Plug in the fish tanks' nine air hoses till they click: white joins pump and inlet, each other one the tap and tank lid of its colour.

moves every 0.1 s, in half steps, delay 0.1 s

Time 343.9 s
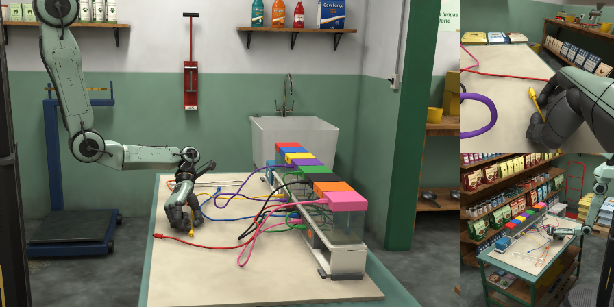C514 R476650586537587468442495419010t522536628i523578631m508553589r486548579e393584597

R519500508t500497502
R500500500500500500500
R498500499t500497502
Rt499497501
Rt499499501
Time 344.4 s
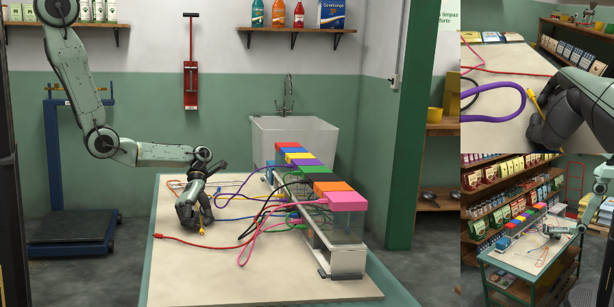C514 R481649589536587467439495421010t523536629i523577630m508553589r486548579e401582601

R501502493501508498500t499503500i500496500
R498504483504518498500t500504499i500496499
R496504476507524498500t501514494i502488494m500500497r500500497
R496504476507524498500t503522489i504481489m500500496r500500496
R498506483504516498500t502519490i503483491m500500496
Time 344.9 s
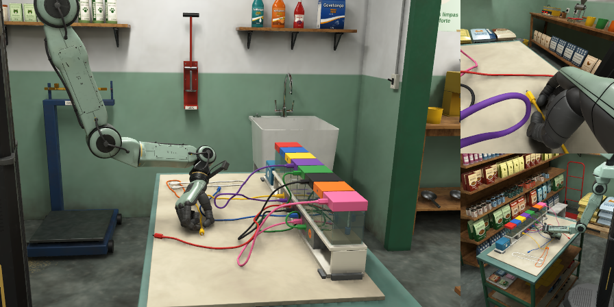C514 R481650586533588466430498429001t522542627i524571628m508553588r486548578e403582600

R498508493500508500500t502510496i502491497m500500496r500500497
R500506500t500507498i499493498m500500496r500500497
Rt499504499i497495499m500500496r500501497
Rt499501501i498498501m500500496r500501497
Rt500499502i500500502m500500496r500501497
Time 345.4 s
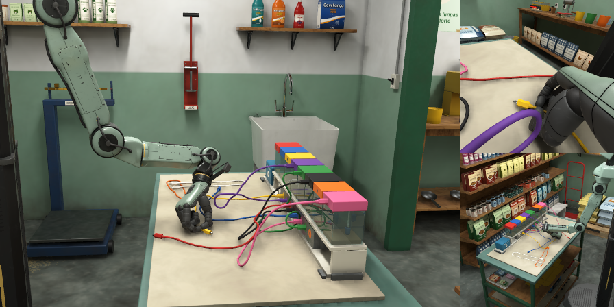C514 R481650583531588464424500435000t523548626i525567627m508553581r486549573e406581600

Rt500498502i500500502m500500497r500501497
Rm500501499r500501498
Rt499497503i499502502m500500503r500500502
Rm500500505r500499504
Rt499495503i499503502m500499505r500499505
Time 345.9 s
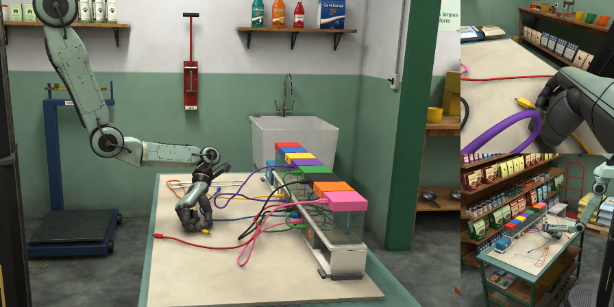C514 R481650583531588464424500435000t523547626i525567629m508553578r486550570e406581600

R499506502t499491503i499507502m500500506r500499505
Rt499487504i498511502m500500506r500499506
R502504501t498486504i498511502m500500506r500499505
R502504494t498486504i498510502m500500503
R504506485t498488502i499508502
